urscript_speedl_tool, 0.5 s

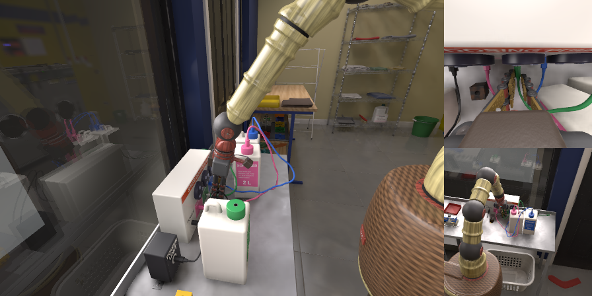R -35 472 606, -15 97 18, 21 -14 97, 14. Camera 539, -2 44 90, 100 5 0

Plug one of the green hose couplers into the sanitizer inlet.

speedl(in_tool([0.023, 0.003, 0.000, 0.00, 0.00, 0.00]), a=5)
rq_move(255)
